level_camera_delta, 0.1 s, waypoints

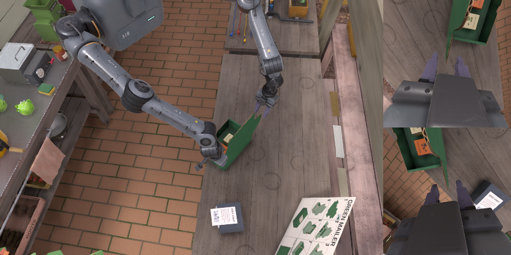R 17 1186 560, 16 97 20, 75 1 -66, 40. L 238 1186 812, -18 97 -18, -75 -2 66, 40. Base. Camera 1408, -8 85 53, 100 9 0

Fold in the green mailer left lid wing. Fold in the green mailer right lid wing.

R506520503499501499500 L497520493500500500500 B500500500
